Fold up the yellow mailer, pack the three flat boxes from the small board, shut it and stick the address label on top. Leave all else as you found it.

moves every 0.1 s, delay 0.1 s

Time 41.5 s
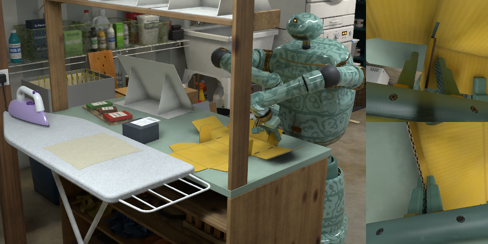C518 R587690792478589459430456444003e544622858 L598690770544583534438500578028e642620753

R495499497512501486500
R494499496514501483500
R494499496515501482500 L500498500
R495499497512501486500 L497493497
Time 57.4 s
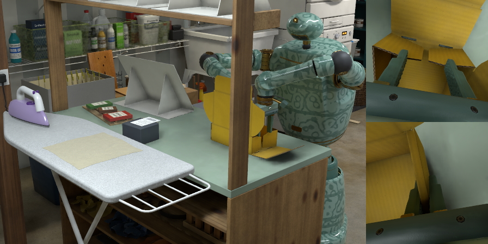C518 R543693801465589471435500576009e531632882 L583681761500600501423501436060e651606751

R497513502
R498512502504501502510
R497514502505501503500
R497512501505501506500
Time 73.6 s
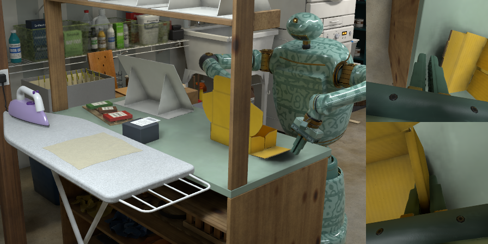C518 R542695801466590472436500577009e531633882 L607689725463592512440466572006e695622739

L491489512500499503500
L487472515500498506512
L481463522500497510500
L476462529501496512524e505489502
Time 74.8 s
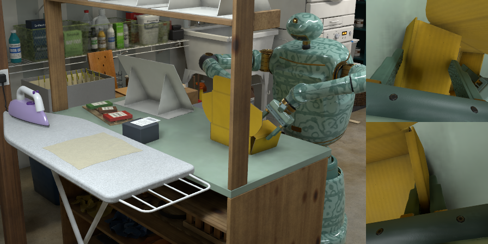C518 R542695801466590472436500577009e531633882 L578678758433574509446444563072e685619739

L495511507496500497500
L499513503495500495497
L501515500493500494500
L501516499492500493490
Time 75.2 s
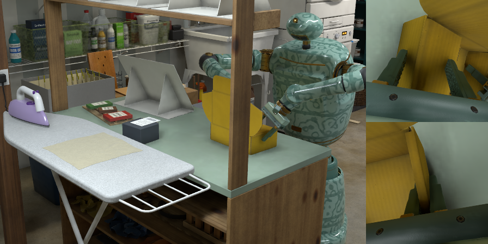C518 R542695801466590472436500577009e531633882 L576683761437578504444451566061e678618740

L502516498490500490500
L503516498487501488491
L502513497481501484492e461477517
L501512498478500481497e451474524
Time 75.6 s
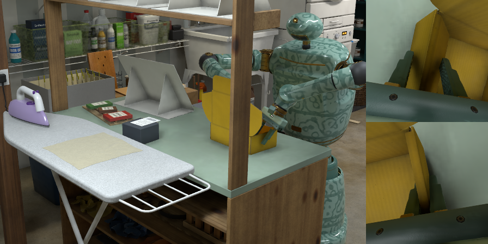C518 R542695801466590472436500577009e531633882 L577689760450586490438473574043e669614742

L502508496479500483500e456481525
L505505494483500486470e469492518
L507503493488500490500e481498511
L507502492492499493490
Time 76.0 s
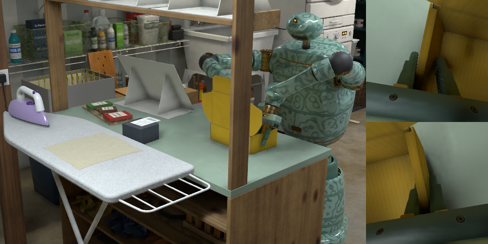C518 R542695801466590471436501577009e531633882 L578692759469589466437507577029e652607751

L507503491495498494490
L506504492497499496490
L505503494499499498490
L504503495500498499490
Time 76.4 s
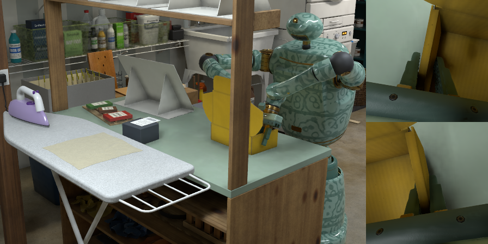C518 R542695801466590471436501577009e531633882 L580692758469589465437508577021e653607751

L503504496501498500490
L502504497503499502492
L501504498503499502494
L501504498503499502500
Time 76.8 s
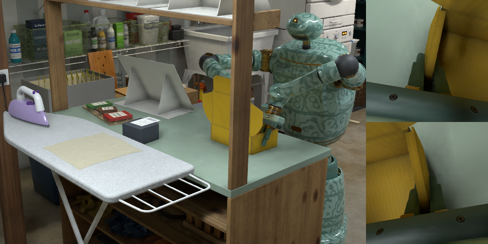C518 R542695801466590471436501577009e531633882 L580692757465589470436501577009e657609748

L501508498501499500500
L502513498498500498500
L502516497497500496507
L503519496495499496500
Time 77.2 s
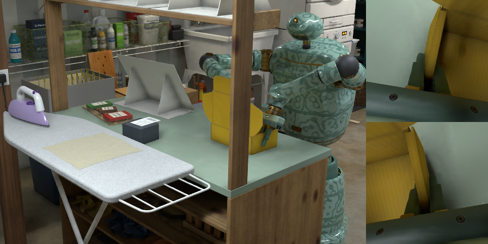C518 R542695801466590471436501577009e531633882 L580692757466589470436502577009e657609748

L504519495496499496500
L504514495497499496500
L504513495497499496500
L504513495497498496510
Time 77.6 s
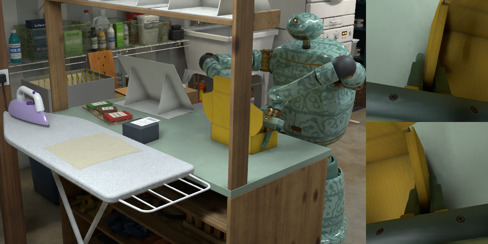C518 R542695801466590471436501577009e531633882 L580695757467589467437505577011e655610748

L504513495498498497505
hold
L501510496
hold
L501511496
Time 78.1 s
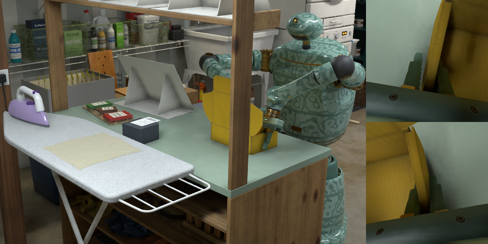C518 R542695801466590471436501577009e531633882 L581696757471590467436507577017e654610749

hold
hold
R497500501500500502517 L499502497500499505509
R496498502 L497494499503499508500
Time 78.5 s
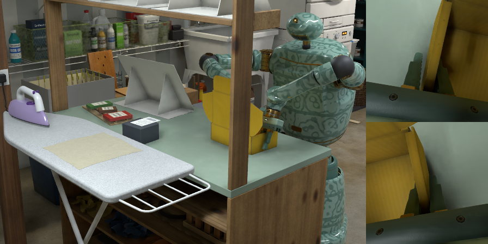C518 R542695801466590471436501577009e531633882 L581696757472590468436507577017e654610749

R497498502 L497493499502500507500
hold
L500498500
hold
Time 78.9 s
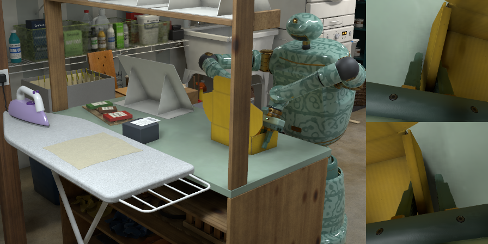C518 R541694802465589471436500577026e530632883 L580694757466590471436500577016e658611747

hold
hold
R500498501 L500498501
R500493501e502495502 L500494501e503500499
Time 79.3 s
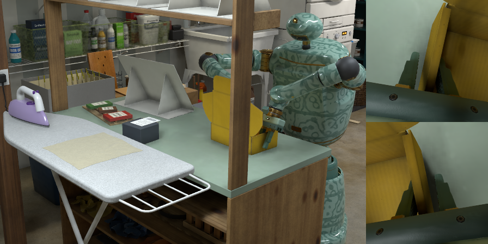C518 R541694802465589471436500577026e530632882 L580694757465589471436500577026e658611747

R501487500e504491503 L501488500e506499499
R502482500e505487504 L502482500e507496500
R501479501e506483504 L501478501e507493501
R500475501e506480505 L500474500e507489502
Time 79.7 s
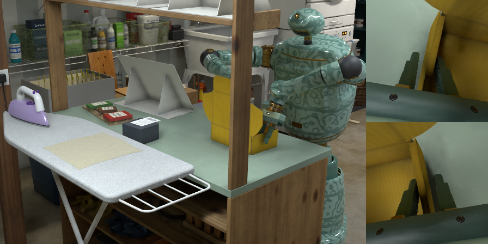C518 R542687802465589471436500577026e532628883 L580687757465589471436500577026e660609747

R500473500499500500500e506480505 L500474500499500501500e507487503
R501476501e506480504 L501476501e506487503
R500480501e506482503 L501480500500500500500e504487504
R500481500e506483502 L500481500e503487504
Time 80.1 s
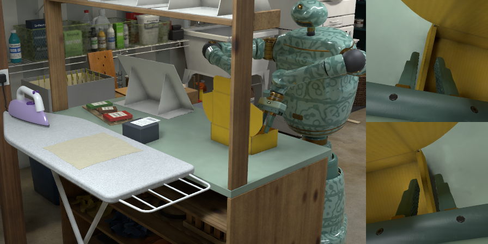C518 R541676802465589471436500577026e535619885 L580676757465589470436500577026e663604748

R500480500e506482502 L500480500e503486504
R501480500e506482502 L501481501e503486504
R501480500e506482502 L501481501e503486504
R500480500e506481502 L500480500e503485504
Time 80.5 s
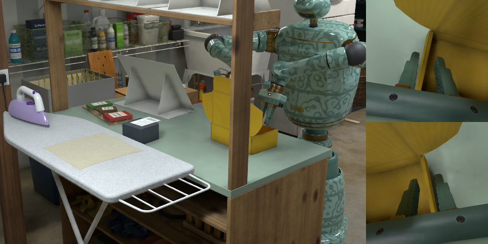C518 R541668802465589471436500577026e537611886 L581668757465589471436500577026e665597750

R500478501e506480502 L500477500e503484504
R500479501e506480502 L500478500e503484504
R501478500e506479501 L501478500e503484504
R501479500e505480501 L500479500e503484504
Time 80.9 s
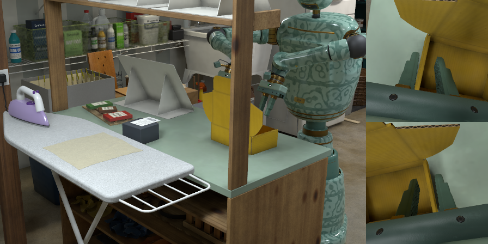C518 R541658802465589471436500577026e540602887 L580658757465589471436500577026e666590751

R500480500e505482501 L500481500e502486503
R500481501e505482501 L500481501e502487503
R500481501e505482501 L500481501e502487503
R501485500e505484500 L501485500e501489503
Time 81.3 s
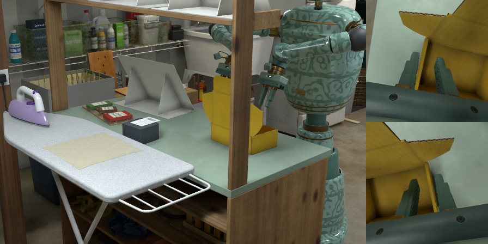C518 R541649802465589471436500577026e542593888 L580649757465589471436500577026e667584753

R500490500e504489500 L500490500e501494502
R500496500501499500500e502496500 L500496500e501500501
Le500502500
L500499500500500500500
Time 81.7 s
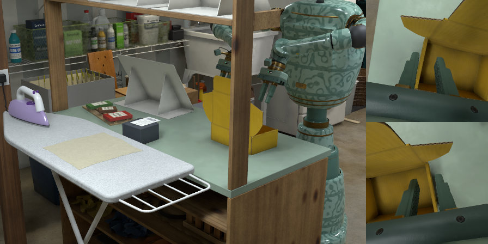C518 R541646802465589471436500576026e544589888 L580646757465589471436500577026e668581754

hold
hold
R497498512500508498500
R493498525500516496500
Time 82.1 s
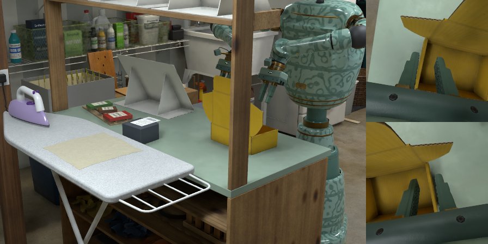C518 R541646802465589472437500578026e544589888 L580646757465589471436500577026e668581754

R487499538500520495500
R478499547501524494515
R463499548502526493500
R449499544502527493528
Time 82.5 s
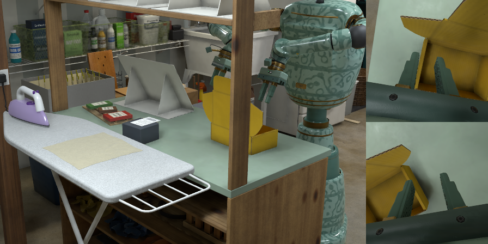C518 R533646820465592484466504594041e541588898 L580646757465589471436500577026e668581754

R442499539501528493500
R441499534501528493522
R448499528502526494500
R458498522501523495515
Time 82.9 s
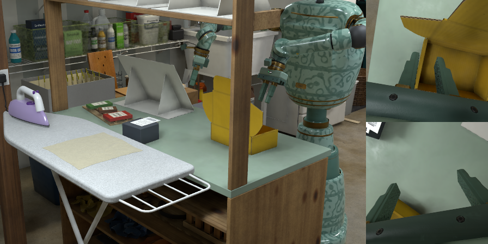C518 R508646836473596499508503600092e539588907 L580646757465589471436500577026e668581754

R470498515501520496500
R480499511501516497500
R490499505501509498500
R497499501500503500500
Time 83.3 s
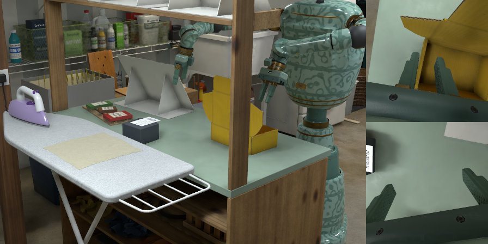C518 R495646842481598507535500594107e540588903 L580646757465589471436500577026e668581754

hold
hold
hold
R501499500 B499498502
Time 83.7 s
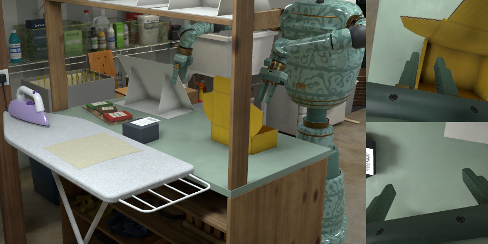C518 R495646842481598507536501593107e540588903 L580646757465589471436500577026e668581754

B497495505
B496491509
L501499501 B494487513
B492484517
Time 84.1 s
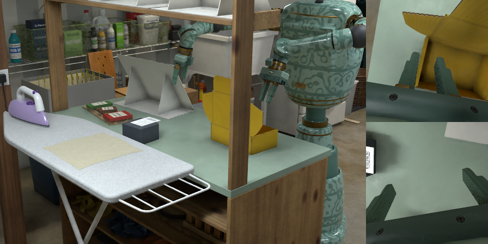C518 R495645841480598507534501594107e539588903 L582646758466589470434500575026e669581756

B491481521
B489477524
B487473527
B486470530
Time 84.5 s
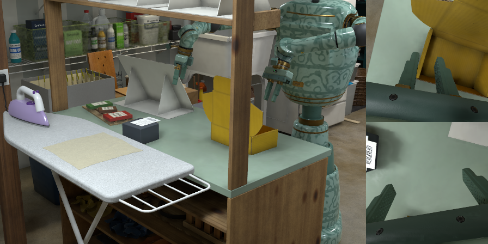C518 R495646840480598505527500596107e535588904 L587646762468589468429500571026e674581766

B485468533
B484465536
B483462539
B482460541
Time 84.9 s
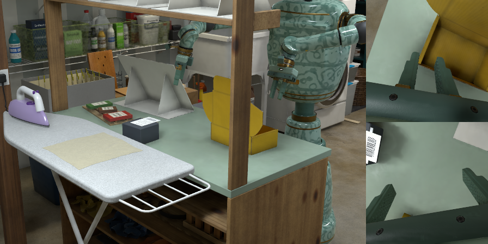C518 R495645837479598503517500599107e528588906 L595646770471589465422500563026e681581782

B481458542
B480456544
B479455546
B479454548
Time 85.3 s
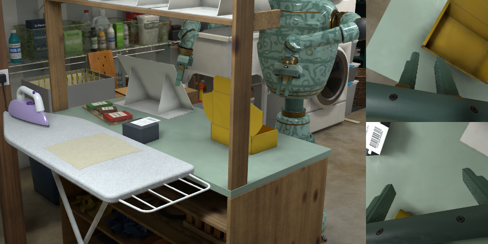C518 R495646835479598500504500600107e519588907 L603646781476589461415500552026e686581804

B479453548
B479452548
B479452549
B478452549
